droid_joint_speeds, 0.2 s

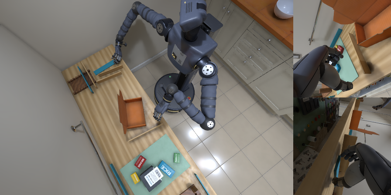R joints 22 84 -68 81 19 46 -22, 469 -480 816, 86 4 -50, 1 100 8, 62, tips 15 8 124, 21 85 125, 4 86 125, -12 86 122, -27 88 109. L joints 58 52 -59 139 30 -113 52, 447 246 996, 8 42 -90, -100 4 -7, 75, tips 15 -2 125, 21 -91 125, 4 -92 125, -13 -92 122, -27 -92 108. Torso joints 688. Base. Camera 610 376 1995, -14 -28 -95, -82 58 -5

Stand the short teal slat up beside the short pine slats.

[0.02, -0.11, 0.00, -0.13, -0.06, 0.02, 0.04, 0.41, 0.000, 0.011, 0.000, 0.000, -0.005, 0.000, 0.000, 0.000, 0.000, 0.000, -0.005, 0.000, 0.000, -0.006, 0.000, 0.01, -0.02, -0.01, -0.03, -0.01, 0.00, -0.01, 0.21, 0.000, 0.000, 0.000, 0.000, 0.000, 0.000, 0.000, 0.000, 0.000, 0.000, 0.000, 0.000, 0.000, 0.000, 0.000, 0.000, 0.000, 0.000, 0.00]
